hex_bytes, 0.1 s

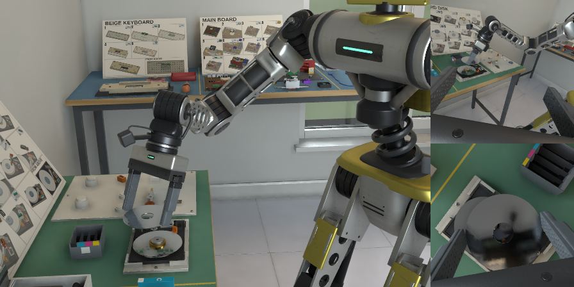R -146 452 847, -26 91 -33, -79 -1 61, 92. L 310 253 618, -73 10 67, 68 3 73, 110. Base. Camera 1327, -1 35 94, 100 3 0

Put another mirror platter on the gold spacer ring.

7ED7B488E82A8127CE364800800800800800800000800800800
